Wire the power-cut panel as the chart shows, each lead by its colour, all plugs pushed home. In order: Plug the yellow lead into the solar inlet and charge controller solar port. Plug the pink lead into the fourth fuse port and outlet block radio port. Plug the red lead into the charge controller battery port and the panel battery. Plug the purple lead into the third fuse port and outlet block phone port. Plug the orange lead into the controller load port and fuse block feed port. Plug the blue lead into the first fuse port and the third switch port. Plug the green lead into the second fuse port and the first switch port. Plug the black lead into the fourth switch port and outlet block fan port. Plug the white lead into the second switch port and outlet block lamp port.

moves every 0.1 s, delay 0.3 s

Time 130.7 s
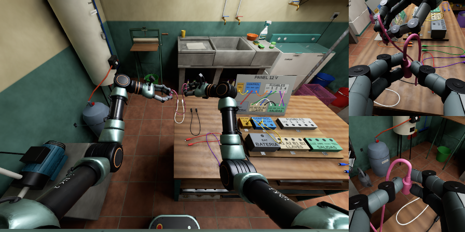C548 R516605392438542566568488572005t500487645i512509646m488511647e554614281 L493605379591540515511513401005t500512645i512490646m488489647e441604292 E500548

B494464505
B494460506
B493456506
B492452507
B491449507
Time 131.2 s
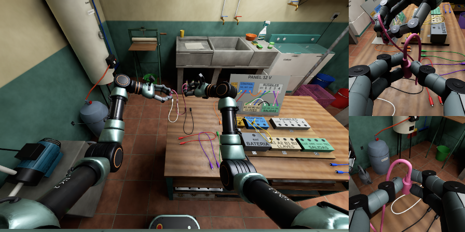C548 R516605392438542566568488572005t500487645i512509646m488511647e555614281 L493605379591540515511513401005t500512645i512490646m488489647e442604292 E500548

B491446508
B490443508
B490440509
B490436509
B489434509
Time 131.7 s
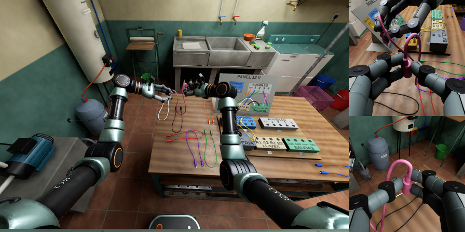C548 R516605392438542566568488572005t500487645i512509646m488511647e556614281 L493605379590540515511513401005t500512645i512490646m488489647e442604292 E500548

B489434509
B489432510
B488429510
B488426511
B488427510
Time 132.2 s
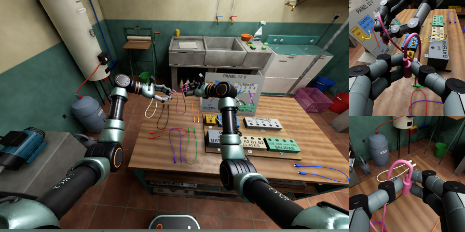C548 R516606392438542566568488572005t500487645i512509646m488511647e556614281 L493605379590540515511513401005t500512645i512490646m488489647e442604292 E500548

B488426510
B487425511
B488425511
B488425511
B488425511
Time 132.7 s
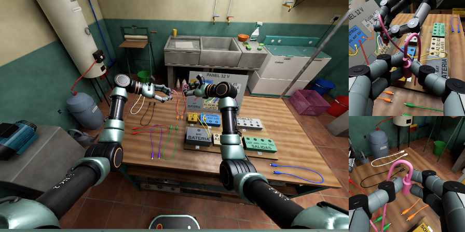C548 R516606392438542566568488572005t500487645i512509646m488511647e556614281 L493605379590540515511513401005t500512645i512490646m488489647e443604292 E500548

B487424511
B487424510
B488425510
B488428510
B488428511
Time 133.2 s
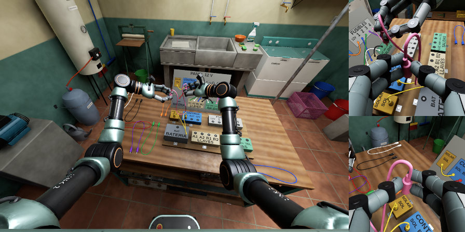C548 R516606392438542566568488572005t500487645i512509646m488511647e553614281 L493606379590540515511513401005t500512645i512490646m488489647e440604293 E500548

B488430510
B489433510
B489434509
B490437509
B490440508
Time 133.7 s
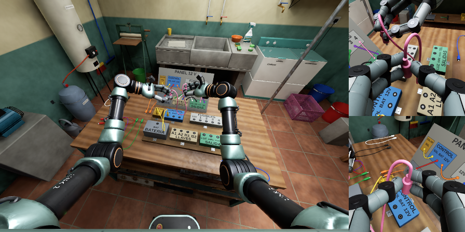C548 R516606392438542566568488572005t500487645i512509646m488511647e556614281 L493605379590540515511513401005t500512645i512490646m488489647e442604292 E500548

B490443508
B491445508
B492448508
B492453507
B492457506
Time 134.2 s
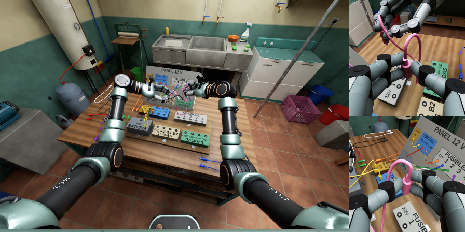C548 R516606392437542566568488572005t500487645i512509646m488511647e552614281 L493605379590540515511513401005t500512645i512490646m488489647e439604293 E500548

B493460506
B494463505
B495468504
B495472504
B496477504
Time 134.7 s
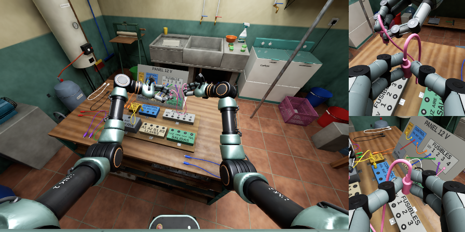C548 R516606392437542566568488572005t500487645i512509646m488511647e552614281 L493605379590540515511513401005t500512645i512490646m488489647e439604293 E500548

B497481503
B498485502
B498489501
B499494501
hold
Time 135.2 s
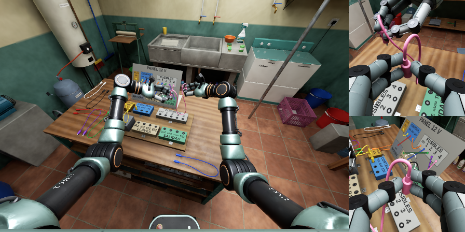C548 R516606392437542566568488572005t500487645i512509646m488511647e552614282 L493605379590540515511513401005t500512645i512490646m488489647e439604293 E500548

hold
hold
hold
hold
hold
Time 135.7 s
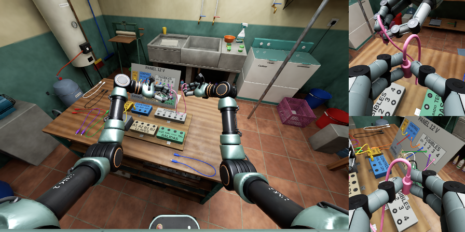C548 R516606392438542566568488572005t500487645i512509646m488511647e553614281 L493605379590540515511513401005t500512645i512490646m488489647e439604293 E500548

R498512500 L501507499
R495526503 L500517500
R492541504501499501500 L500526500
R492548504 L499530499
R494553502 L500533498
